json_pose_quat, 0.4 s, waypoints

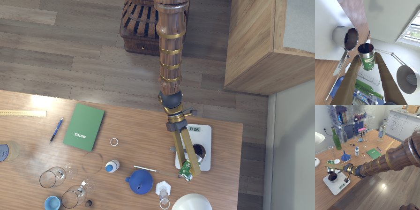R 1118 303 129, 86 40 -32, 10 49 87, 56. Camera 1014 149 1025, -16 -2 -99, -14 99 0
{"arm": {"position": [1.118, 0.303, 0.129], "rotation": [0.408, 0.289, 0.760, 0.415], "gripper": 0.056}}

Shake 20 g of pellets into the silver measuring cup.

{"arm": {"position": [1.116, 0.294, 0.129], "rotation": [0.352, 0.412, 0.711, 0.448], "gripper": 0.048}}
